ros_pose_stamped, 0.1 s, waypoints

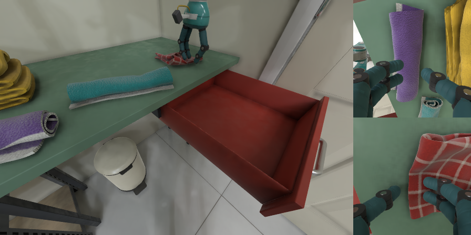R 614 -223 888, 3 2 -100, 93 38 4, 32, tips 0 -25 145, 12 24 147, -12 24 146. L 374 297 998, 10 2 -100, 98 15 10, 25, tips 0 22 145, 12 -20 146, -12 -20 147. Base. Head -18 45. Camera 186 -25 1040, 67 -22 -71, -31 -95 0
right_pose: {position: {x: 0.6137, y: -0.2232, z: 0.8883}, orientation: {x: 0.558, y: 0.830, z: 0.016, w: 0.010}}
right_gripper: {position: 0.0318}
right_thumb: {thumb_x: 0.0000, thumb_y: -0.0251, thumb_z: 0.1454}
right_index: {index_x: 0.0115, index_y: 0.0240, index_z: 0.1469}
right_middle: {middle_x: -0.0115, middle_y: 0.0235, middle_z: 0.1465}
left_pose: {position: {x: 0.3742, y: 0.2966, z: 0.9980}, orientation: {x: 0.649, y: 0.759, z: 0.038, w: 0.032}}
left_gripper: {position: 0.0246}
left_thumb: {thumb_x: 0.0000, thumb_y: 0.0216, thumb_z: 0.1454}
left_index: {index_x: 0.0115, index_y: -0.0199, index_z: 0.1462}
left_middle: {middle_x: -0.0115, middle_y: -0.0203, middle_z: 0.1465}
base: {forward: 0.0000, left: 0.0000, turn_left: 0.000}
head: {pan: -0.316, tilt: 0.785}

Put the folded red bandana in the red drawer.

right_pose: {position: {x: 0.6138, y: -0.2232, z: 0.8803}, orientation: {x: 0.559, y: 0.829, z: 0.019, w: 0.014}}
right_gripper: {position: 0.0316}
right_thumb: {thumb_x: 0.0000, thumb_y: -0.0255, thumb_z: 0.1457}
right_index: {index_x: 0.0115, index_y: 0.0244, index_z: 0.1470}
right_middle: {middle_x: -0.0115, middle_y: 0.0239, middle_z: 0.1468}
left_pose: {position: {x: 0.3751, y: 0.2967, z: 0.9977}, orientation: {x: 0.643, y: 0.764, z: 0.038, w: 0.033}}
left_gripper: {position: 0.0243}
left_thumb: {thumb_x: 0.0000, thumb_y: 0.0211, thumb_z: 0.1453}
left_index: {index_x: 0.0115, index_y: -0.0200, index_z: 0.1461}
left_middle: {middle_x: -0.0115, middle_y: -0.0209, middle_z: 0.1465}
base: {forward: 0.0001, left: 0.0000, turn_left: 0.000}
head: {pan: -0.312, tilt: 0.781}
